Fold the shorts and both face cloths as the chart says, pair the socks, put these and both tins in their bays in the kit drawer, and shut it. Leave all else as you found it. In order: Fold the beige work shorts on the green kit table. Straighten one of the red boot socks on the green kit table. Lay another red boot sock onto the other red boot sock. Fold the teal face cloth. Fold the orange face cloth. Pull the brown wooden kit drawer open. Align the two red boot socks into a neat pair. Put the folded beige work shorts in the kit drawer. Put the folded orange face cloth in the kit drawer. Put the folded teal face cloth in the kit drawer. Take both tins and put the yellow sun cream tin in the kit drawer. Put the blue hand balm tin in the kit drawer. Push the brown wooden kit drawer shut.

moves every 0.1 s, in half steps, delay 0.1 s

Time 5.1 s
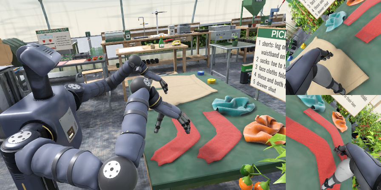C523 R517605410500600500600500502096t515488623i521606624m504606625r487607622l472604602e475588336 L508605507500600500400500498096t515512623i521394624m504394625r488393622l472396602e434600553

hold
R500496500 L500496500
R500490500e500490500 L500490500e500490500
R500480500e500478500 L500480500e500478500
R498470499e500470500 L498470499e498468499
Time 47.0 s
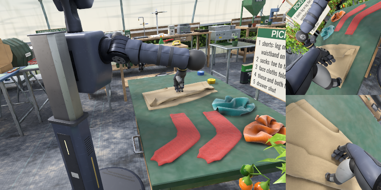C523 R548616538509594467475534590051t515514624i521580625m504580625r487580621l472581609e551549455 L479575535501600500409501542050t515486624i521421625m504421625r487420622l472418610e391537589

hold
hold
R501498494
R504498488
R506500483
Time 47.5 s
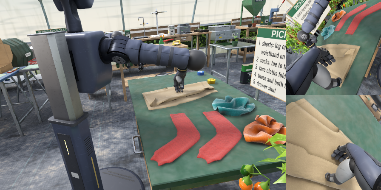C523 R548616538509594467475534591051t515514624i521580625m504580625r487580621l472581609e551549454 L479574536500600500409500542050t515486624i521421625m504421625r487420622l472418610e390537589

R508500479
R511500474
R512500472
R512500472
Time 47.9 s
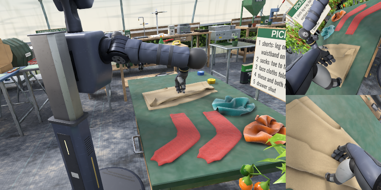C523 R550616533509594467475534591051t515514624i521580625m504580625r487580621l472581609e551546450 L479574535500600500409500542050t515486624i521421625m504421625r487420622l472418610e390537589

R510500471
R510500471
R511500474
R510500476
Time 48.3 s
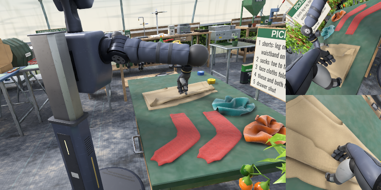C523 R553617527509594467475534591051t515514624i521580625m504580625r487580621l472581609e550542445 L479574535500600500409500542050t515486624i521421625m504421625r487420622l472418610e390537589

R510500476
R507500481
R504500488
R503500495
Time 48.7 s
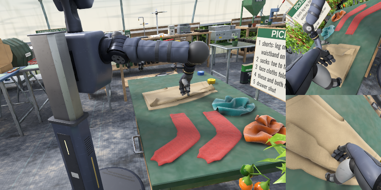C523 R555617522509594467475534591051t515514624i521580625m504580625r487580621l472581609e550539442 L479574535500600500409500542050t515486624i521421625m504421625r487420622l472418610e390537589

R501500498i500499500
hold
hold
R503500495
R504500488
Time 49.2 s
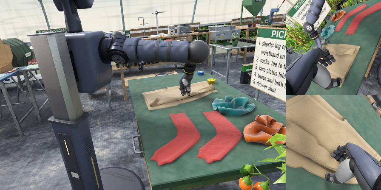C523 R555617521509594467475534591051t515514624i521580625m504580625r487580621l472581609e549538441 L479574535500600500409500542050t515486624i521421625m504421625r487420622l472418610e390537589

R507500481
R511500474
R513500470
R511500470
